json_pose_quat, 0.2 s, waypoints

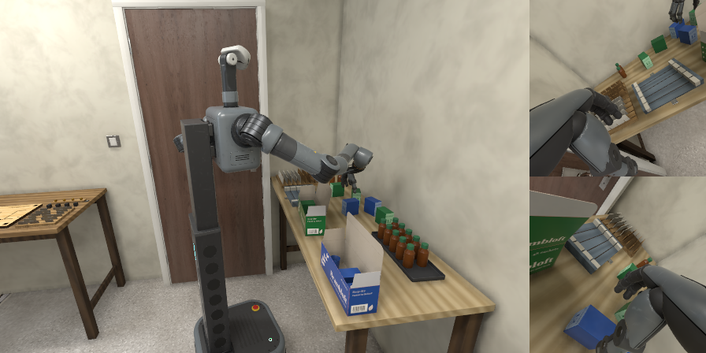R 652 -44 1008, 10 -1 -99, 11 99 0, 77, tips 17 0 124, 28 93 125, 6 93 124, -17 94 121. L 298 477 1148, 0 0 -100, -100 10 0, 66, tips 17 -5 124, 27 -87 125, 6 -88 124, -16 -89 121. Base. Camera -238 -1138 1535, 33 89 -32, 93 -36 -3
{"right": {"position": [0.652, -0.044, 1.008], "rotation": [0.052, 0.057, 0.997, -0.002], "gripper": 0.077, "thumb": [0.017, 0.000, 0.124], "index": [0.028, 0.093, 0.125], "middle": [0.006, 0.093, 0.124], "ring": [-0.017, 0.094, 0.121]}, "left": {"position": [0.298, 0.477, 1.148], "rotation": [0.001, 0.672, -0.741, -0.002], "gripper": 0.066, "thumb": [0.017, -0.005, 0.124], "index": [0.027, -0.087, 0.125], "middle": [0.006, -0.088, 0.124], "ring": [-0.016, -0.089, 0.121]}, "base": [0.000, 0.000, 0.000]}

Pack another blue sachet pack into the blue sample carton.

{"right": {"position": [0.660, -0.038, 0.973], "rotation": [0.058, 0.056, 0.997, -0.004], "thumb": [0.016, 0.000, 0.124], "index": [0.027, 0.093, 0.125], "middle": [0.006, 0.094, 0.124], "ring": [-0.016, 0.094, 0.121]}, "left": {"middle": [0.006, -0.088, 0.125], "ring": [-0.016, -0.089, 0.122]}}
